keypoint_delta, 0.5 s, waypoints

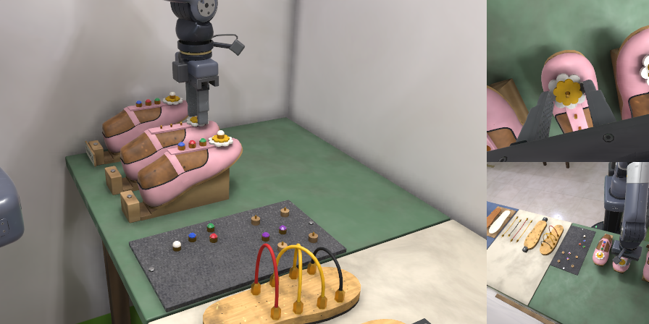R -85 374 980, 1 100 1, 48 0 -88, 39. Camera 508, 1 44 90, 100 -2 0

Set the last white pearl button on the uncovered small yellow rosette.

R499472474501499498500499498
